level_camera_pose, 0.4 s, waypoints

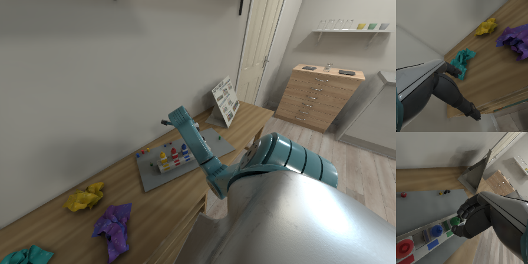R -32 458 526, 0 100 0, 48 1 88, 31, tips 16 24 124, 24 69 125, 6 70 125. L -352 456 -90, 5 100 -3, 86 -6 -50, 96, tips 15 12 123, 21 -106 124, 4 -106 125. Base. Head -60 38. Camera 1370, 0 61 79, 100 0 0
R492614382500600500548501588031t500500500i500500500m500500500 L412614227505600497586494450096t500500500i500500500m500500500 B500500500 E500500

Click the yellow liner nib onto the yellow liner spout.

R480610375500600500509500600030i500501500m500501500 L412614228
